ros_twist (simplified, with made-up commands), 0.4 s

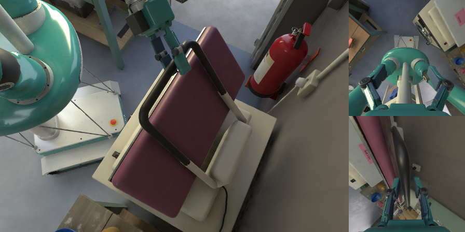R 480 -378 408, 25 -73 -63, 47 -48 74, 33. L 304 -4 547, 0 0 -100, 0 -100 0, 96. Camera 390 -637 827, 12 35 -93, 96 -28 2

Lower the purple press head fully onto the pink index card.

right_twist: {linear: {x: -0.003, y: -0.001, z: -0.001}, angular: {x: 0.00, y: 0.00, z: 0.00}}
right_gripper: {position: 0.000}
left_twist: {linear: {x: 0.000, y: 0.000, z: 0.000}, angular: {x: 0.00, y: 0.00, z: 0.00}}
left_gripper: {position: 0.096}
